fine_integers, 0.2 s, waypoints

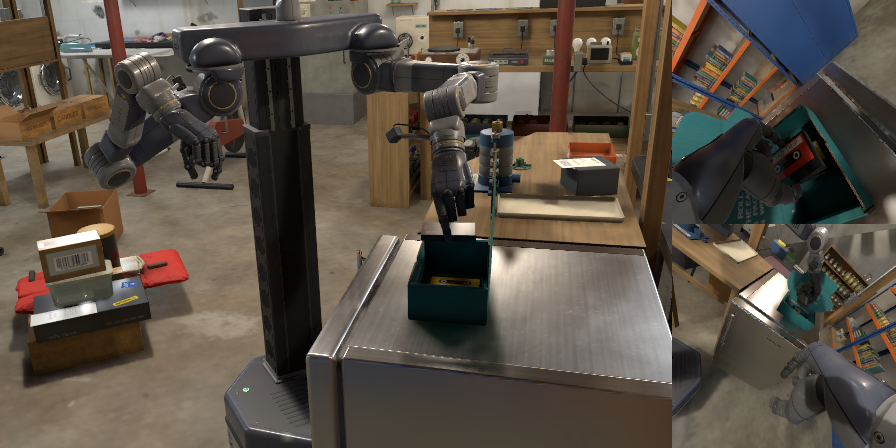R 298 -320 1055, -1 0 -100, 71 71 -1, 19, tips 15 23 125, 15 70 125, 6 44 74, -10 40 66, -21 40 59. L 656 39 977, 8 11 -99, -80 60 1, 40, tips 14 -9 125, 15 -83 126, 6 -45 63, -10 -42 56, -22 -42 51. Base. Camera 1619 -640 1438, -85 39 -36, 44 90 -5
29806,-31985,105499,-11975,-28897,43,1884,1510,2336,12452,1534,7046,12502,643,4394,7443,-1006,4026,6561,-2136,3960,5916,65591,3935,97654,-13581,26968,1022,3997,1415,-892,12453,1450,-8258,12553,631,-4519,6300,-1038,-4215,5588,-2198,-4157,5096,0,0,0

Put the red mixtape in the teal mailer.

29840,-32024,105520,-11976,-28897,51,1846,1525,2344,12454,1527,7041,12499,640,4398,7457,-1014,4025,6526,-2103,3964,5919,68435,3300,96595,-12728,27286,931,2463,1478,-2478,12351,1580,-6758,12437,632,-4488,6280,-1060,-4238,5574,-2127,-4079,5160,-5,-12,3
